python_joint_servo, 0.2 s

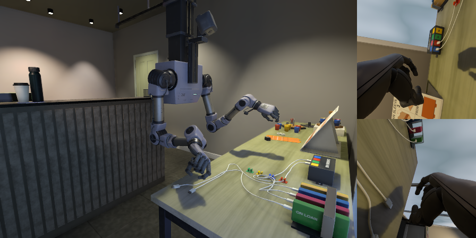R joints -12 -4 112 -52 -57 1, 409 -388 893, 3 -74 -67, 99 -9 14, 15, tips 15 25 109, 23 68 109, 5 43 74, -11 40 66, -27 38 60. L joints 5 10 130 0 -74 -37, 513 350 1030, 46 50 -73, -84 51 -18, 15, tips 15 -26 108, 23 -67 109, 5 -44 74, -11 -40 66, -27 -38 60. Torso joints 470. Base. Camera 805 -929 1239, -65 74 -16, 75 66 0
right.servo_j([-0.207, -0.076, 1.961, -0.913, -1.001, 0.009])
right.gripper.move(0.015)
right.move_thumb(0.015, 0.025, 0.109)
right.move_index(0.023, 0.068, 0.109)
right.move_middle(0.005, 0.043, 0.074)
right.move_ring(-0.011, 0.040, 0.066)
right.move_little(-0.027, 0.038, 0.060)
left.servo_j([0.089, 0.182, 2.267, 0.007, -1.286, -0.649])
left.gripper.move(0.015)
left.move_thumb(0.015, -0.026, 0.108)
left.move_index(0.023, -0.067, 0.109)
left.move_middle(0.005, -0.044, 0.074)
left.move_ring(-0.011, -0.040, 0.066)
left.move_little(-0.027, -0.038, 0.060)
torso.move(0.470)
base.move(0.000, 0.000, 0.000)

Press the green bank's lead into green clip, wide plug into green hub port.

right.servo_j([-0.214, -0.118, 1.904, -1.095, -1.146, 0.213])
right.move_thumb(0.016, 0.026, 0.109)
right.move_index(0.023, 0.067, 0.109)
right.move_ring(-0.012, 0.040, 0.066)
right.move_little(-0.027, 0.038, 0.059)
